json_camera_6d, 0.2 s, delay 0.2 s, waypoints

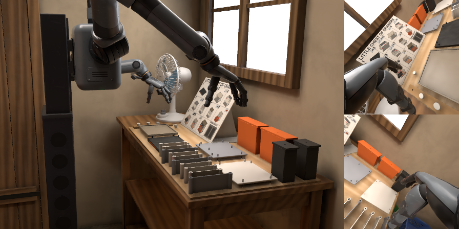R 173 -40 1254, -1 98 21, 96 -5 29, 96, tips 17 -13 122, 29 106 124, 6 107 125, -18 107 121. L -73 -74 2033, 10 96 28, -96 2 27, 96, tips 17 13 122, 29 -106 123, 6 -107 125, -13 -40 67. Base. Camera 1262, 1 -98 -21
{"right": {"position": [0.173, -0.040, 1.254], "rotation": [-0.293, -0.206, 0.934, 0.956, -0.051, 0.289], "gripper": 0.096, "thumb": [0.017, -0.013, 0.122], "index": [0.029, 0.106, 0.124], "middle": [0.006, 0.107, 0.125], "ring": [-0.018, 0.107, 0.121]}, "left": {"position": [-0.073, -0.074, 2.033], "rotation": [-0.252, 0.294, -0.922, -0.963, 0.019, 0.269], "gripper": 0.096, "thumb": [0.017, 0.013, 0.122], "index": [0.029, -0.106, 0.123], "middle": [0.006, -0.107, 0.125], "ring": [-0.013, -0.040, 0.067]}, "base": [0.000, 0.000, 0.000]}

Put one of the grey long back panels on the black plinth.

{"right": {"position": [0.174, -0.040, 1.254], "rotation": [-0.293, -0.205, 0.934, 0.956, -0.052, 0.289], "gripper": 0.096, "thumb": [0.017, -0.013, 0.122], "index": [0.029, 0.106, 0.124], "middle": [0.006, 0.107, 0.125], "ring": [-0.018, 0.107, 0.121]}, "left": {"position": [-0.106, -0.068, 2.031], "rotation": [-0.213, 0.202, -0.956, -0.977, -0.035, 0.210], "gripper": 0.096, "thumb": [0.017, 0.013, 0.122], "index": [0.029, -0.106, 0.123], "middle": [0.006, -0.107, 0.125], "ring": [-0.013, -0.040, 0.067]}, "base": [0.000, 0.000, 0.000]}
